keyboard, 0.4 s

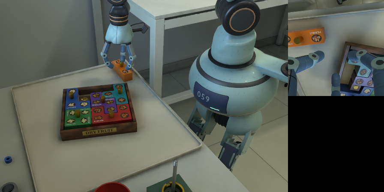R -83 514 906, -2 100 0, -16 -1 -99, 50, tips 0 -33 147, 29 16 147, -29 16 146. Base. Camera 623, 0 59 81, 100 0 0

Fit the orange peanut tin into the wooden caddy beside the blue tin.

> a1 f9 w74 e32 l1
